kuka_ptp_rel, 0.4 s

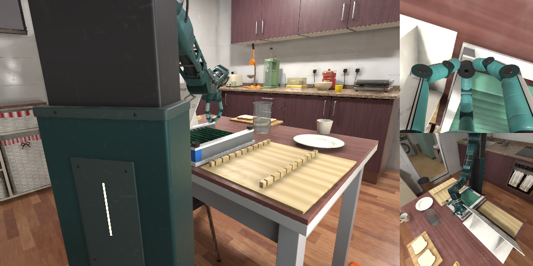R joints 6 46 57 33 -75 128, 672 2 89, 5 3 -100, -71 -70 -6, 23, tips 0 -20 154, 17 10 153, -17 10 154. Torso joints 647. Base. Camera -450 -238 322, 93 25 -26, 26 -97 -2

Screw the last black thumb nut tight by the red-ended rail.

PTP_REL {A1 -2.23, A2 -3.27, A3 6.29, A4 -13.15, A5 5.95, A6 23.17}
GRIP(25.5)
SET_thumb({thumb_x 0.0, thumb_y -11.1, thumb_z 4.9})
SET_index({index_x 13.1, index_y 7.8, index_z 6.9})
SET_middle({middle_x -14.8, middle_y 8.8, middle_z 7.9})
